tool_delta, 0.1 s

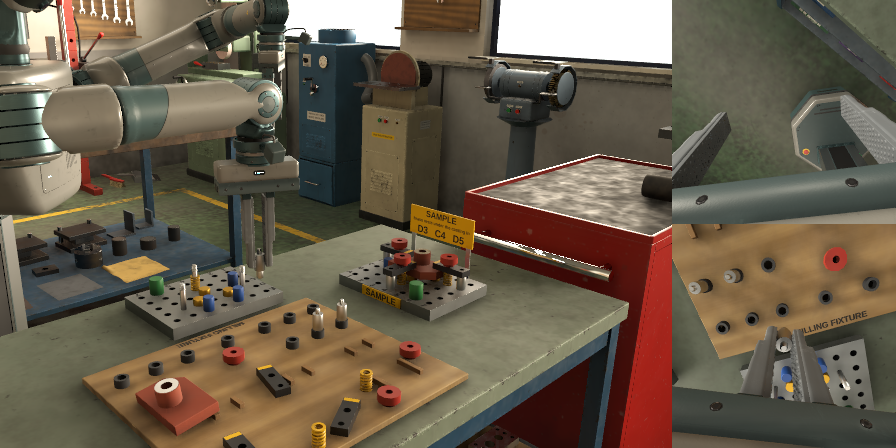R -124 400 1052, 1 100 0, -95 1 -31, 17. L -153 267 1675, 0 100 0, -4 0 -100, 128. Base. Camera 540, 0 31 95, 100 -1 0

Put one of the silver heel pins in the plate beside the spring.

R437530497499499500492 L500500500500500500500 B500500500
